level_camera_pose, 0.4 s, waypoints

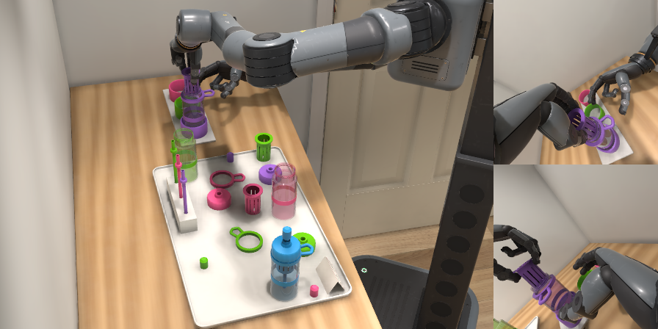R -98 1081 1624, -57 25 -78, -81 0 59, 75, tips 17 1 123, 28 93 125, 6 93 125, -13 40 67. L -145 994 1560, -1 100 0, 34 0 -94, 33, tips 17 -20 124, 26 -70 125, 6 -69 125, -13 -41 61. Camera 1183, 0 64 77, 100 0 0
R476770656443525422419500559075t500500500i500500500m500500500r500500500 L464749640499600500534500406033t500500500i500500500m500500500r500500500

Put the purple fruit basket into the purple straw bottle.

R475770656443525422419500559075 L464753639499600500534500406037t500502500i500497500m500497500
